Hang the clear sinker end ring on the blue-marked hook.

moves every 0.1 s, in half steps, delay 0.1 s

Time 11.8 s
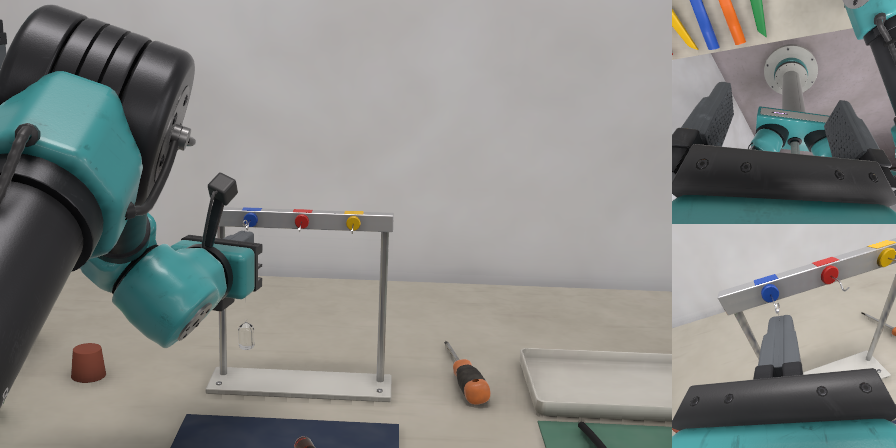C515 R472579520533500594594500467000 L405527466500600500591500459094

hold
hold
hold
hold
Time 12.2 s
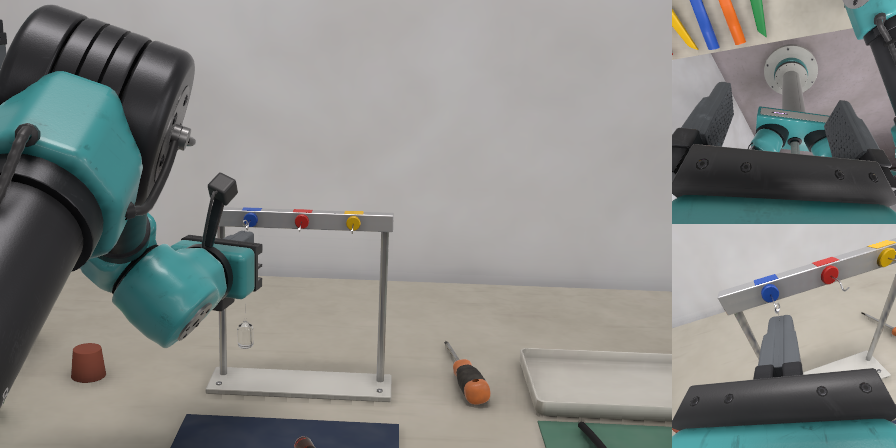C515 R472579520533500594594500467000 L405527466500600500591500459094

hold
hold
hold
hold
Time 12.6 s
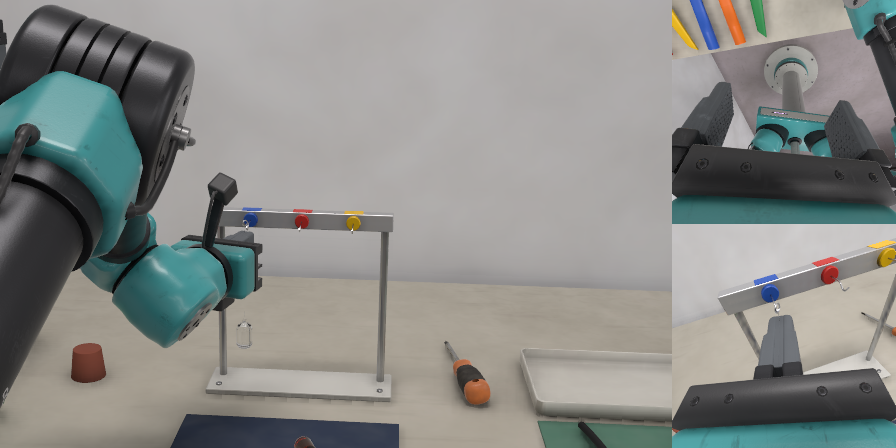C515 R472579520533500594594500467000 L405527466500600500591500459094

R500500500500506500500
R500500500500510500500
R500502500500514500500
R502500501500520500500
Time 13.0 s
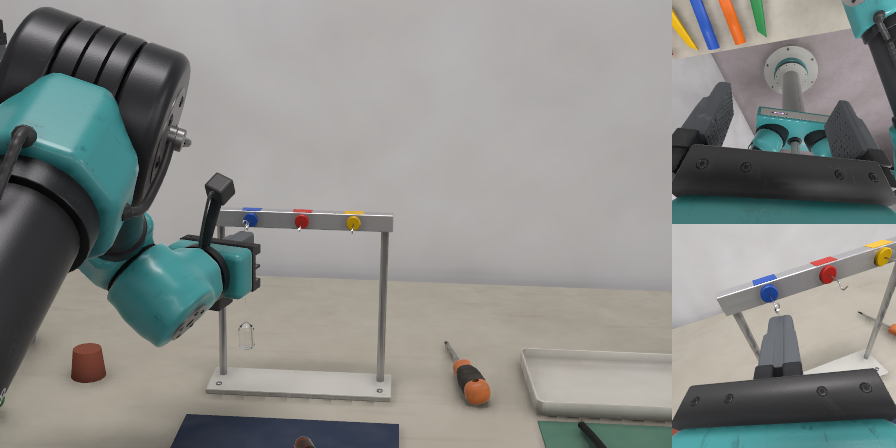C515 R472579520536500593593500464000 L405527466500600500591500459094

R500500500500526500500
R501498498500530500500
R501502498500532500500
R501500498500532500500
